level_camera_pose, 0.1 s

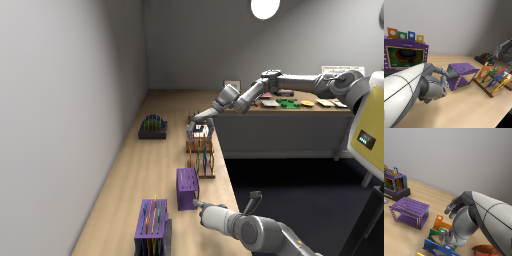R 46 474 809, -7 94 -35, -100 -8 -4, 46, tips 14 20 134, 26 84 135, 7 80 135, -11 43 72. L 88 569 521, 12 64 76, 99 1 -16, 0, tips 27 -85 102, 31 -119 131, 6 -43 70, -10 -40 64. Base. Camera 1496, 1 46 89, 100 -2 0
R512618452493594465400492496046t500500500i500500500m500500500r500500500 L522642380512564576599501484000t500500500i500500500m500500500r500500500 B500500500

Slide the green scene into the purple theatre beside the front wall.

R511618452493594465400492496044t500501500i500498500m500501500r500500499 Lt500500501m500501499
